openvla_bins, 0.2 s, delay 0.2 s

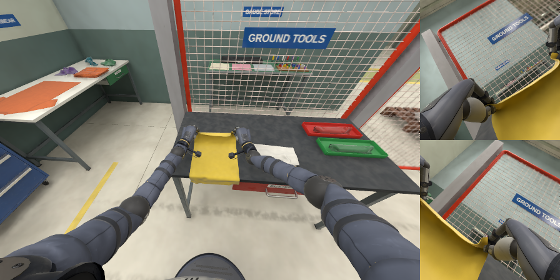R 153 -44 854, -16 -15 98, -12 -98 -17, 0, tips 17 43 125, 21 54 127, 8 49 126, -13 47 122, -27 49 109. L -77 -53 865, 26 -13 96, -19 96 18, 0, tips 14 -43 124, 22 -49 125, 4 -47 125, -12 -47 121, -28 -49 109. Base. Head 5 45. Camera 1510, 0 -71 -71

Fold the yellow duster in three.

127 144 123 119 129 127 0 128 128 128 128 128 128 128 128 128 128 128 128 128 128 128 126 143 123 120 126 130 1 128 128 128 128 128 128 128 128 128 128 128 128 128 128 128 128 128 128 128 128
